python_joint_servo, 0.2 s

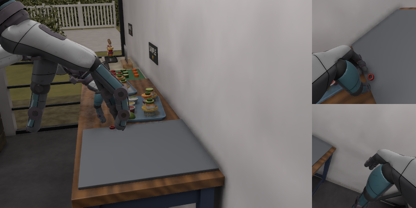R joints 115 73 -46 128 81 -98 50, 582 -329 312, 1 0 -100, 100 0 1, 119, tips 21 -14 152, 30 130 154, 6 130 155. L joints 138 84 -110 136 57 -65 61, 582 334 51, 0 0 -100, -100 0 0, 37, tips 21 -29 153, 33 -86 155, 9 -86 155. Torso joints 371. Camera 679 -805 496, 7 94 -33, 100 -9 -3
right.servo_j([2.001, 1.270, -0.795, 2.232, 1.415, -1.709, 0.865])
right.gripper.move(0.119)
right.move_thumb(0.021, -0.014, 0.152)
right.move_index(0.030, 0.130, 0.154)
right.move_middle(0.006, 0.130, 0.155)
left.servo_j([2.408, 1.459, -1.922, 2.382, 0.989, -1.139, 1.059])
left.gripper.move(0.037)
left.move_thumb(0.021, -0.029, 0.153)
left.move_index(0.033, -0.086, 0.155)
left.move_middle(0.009, -0.086, 0.155)
torso.move(0.371)

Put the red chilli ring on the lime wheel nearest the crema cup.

right.servo_j([2.000, 1.271, -0.796, 2.231, 1.415, -1.708, 0.864])
left.servo_j([2.399, 1.424, -1.916, 2.377, 0.980, -1.147, 1.092])
left.move_index(0.033, -0.087, 0.155)
